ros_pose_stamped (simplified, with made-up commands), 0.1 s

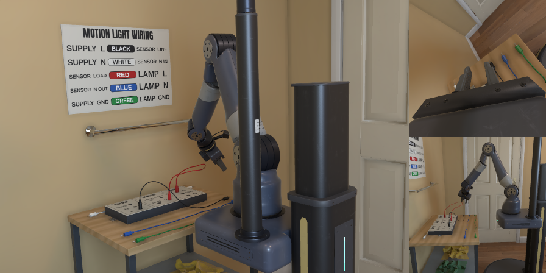R 456 -223 155, 14 -65 -75, -90 23 -37, 33. Base. Camera -751 886 516, 75 -64 -15, -65 -76 -4
pose: {position: {x: 0.4564, y: -0.2232, z: 0.1549}, orientation: {x: 0.525, y: -0.773, z: 0.329, w: 0.132}}
gripper: {position: 0.0326}
base: {forward: 0.0000, left: 0.0000, turn_left: 0.000}

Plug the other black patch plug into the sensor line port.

pose: {position: {x: 0.4585, y: -0.2325, z: 0.1364}, orientation: {x: 0.576, y: -0.734, z: 0.315, w: 0.176}}
